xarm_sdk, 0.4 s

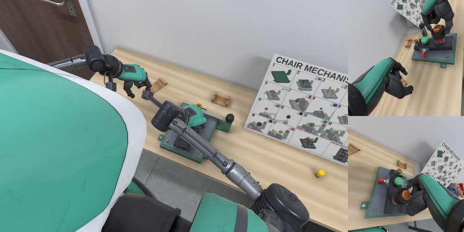R 405 -32 948, 0 1 -100, 92 -39 0, 31, tips 15 14 124, 15 75 125, 6 44 74, -10 40 66, -22 39 59. L 456 179 962, 0 -1 -100, -71 70 0, 21, tips 15 -21 124, 15 -72 125, 6 -44 75, -10 -40 66, -21 -39 60. Base. Camera 9 -166 1664, 49 23 -84, 41 -91 -1
right.set_servo_cartesian([405.5, -31.5, 947.5, 180.0, -0.4, 67.1])
right.set_gripper_position(273)
right.move_thumb(15.2, 13.6, 124.5)
right.move_index(14.6, 75.2, 125.5)
right.move_middle(6.1, 43.6, 74.2)
right.move_ring(-10.0, 40.1, 66.2)
right.move_little(-21.7, 39.5, 59.2)
left.set_servo_cartesian([455.9, 179.1, 961.5, -179.7, -0.2, -134.5])
left.set_gripper_position(190)
left.move_thumb(15.1, -21.3, 124.2)
left.move_index(15.2, -71.8, 125.1)
left.move_middle(6.3, -43.6, 74.7)
left.move_ring(-9.8, -39.8, 66.3)
left.move_little(-21.4, -39.5, 60.0)
base.move(0.0, 0.0, 0.0)

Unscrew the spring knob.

right.set_servo_cartesian([407.4, -29.8, 948.2, 179.6, -0.5, 111.8])
right.set_gripper_position(108)
right.move_thumb(16.2, 34.7, 121.2)
right.move_index(16.9, 56.9, 121.2)
right.move_middle(6.2, 43.6, 69.5)
right.move_ring(-10.0, 40.1, 61.5)
right.move_little(-20.1, 39.5, 55.0)
left.set_servo_cartesian([456.1, 178.7, 961.8, -179.8, -0.2, -134.5])
left.set_gripper_position(192)
left.move_thumb(15.3, -21.2, 124.0)
left.move_index(15.1, -72.1, 125.2)
left.move_middle(6.2, -43.6, 74.8)
left.move_ring(-9.9, -40.3, 65.6)
left.move_little(-20.9, -39.2, 59.2)
base.move(0.1, 0.1, 0.0)
